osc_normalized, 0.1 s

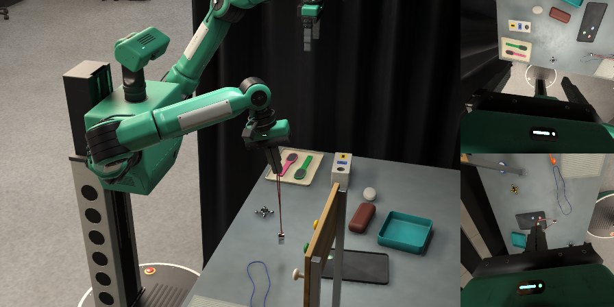R 626 -347 400, 26 1 -96, -96 -8 -26, 1. L 598 177 564, 0 0 -100, 0 -100 0, 110. Base. Camera 992 -1720 1219, -30 83 -48, 95 32 -3

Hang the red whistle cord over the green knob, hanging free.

[0.023, -0.149, 0.009, 0.009, -0.084, -0.010, 1.00, -0.001, -0.002, 0.001, 0.000, 0.000, 0.000, -1.00, 0.000, 0.000, 0.000]
